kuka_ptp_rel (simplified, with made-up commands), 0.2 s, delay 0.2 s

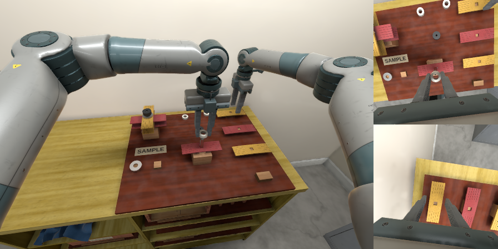R joints 97 34 -109 57 -77 81 -69, 771 -361 72, 0 0 -100, -100 0 0, 61. L joints 103 1 -93 94 -77 87 -88, 515 -122 167, 0 0 -100, 0 -100 0, 32. Torso joints 697. Base. Camera 140 -13 558, 73 -10 -67, -13 -99 0

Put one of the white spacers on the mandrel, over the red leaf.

R: PTP_REL {A1 -0.91, A2 0.09, A3 -0.06, A4 0.27, A5 -0.35, A6 -0.94, A7 0.23}
L: PTP_REL {A1 -0.63, A2 0.07, A3 -0.48, A4 -0.23, A5 -0.63, A6 -0.39, A7 -0.35}
L: GRIP(29.6)
